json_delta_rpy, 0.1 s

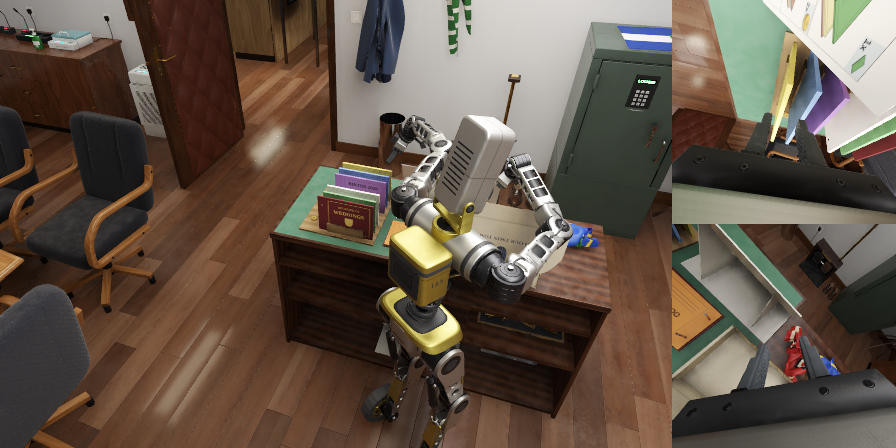R 530 212 1131, 39 51 -77, 88 4 47, 42. L 355 696 1053, -29 39 -87, -79 -62 -1, 34. Base. Camera -799 -767 2170, 39 67 -63, 85 -52 -2

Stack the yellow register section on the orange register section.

{"left": {"position": {"x": -5.1, "y": 7.3, "z": -10.2}}}
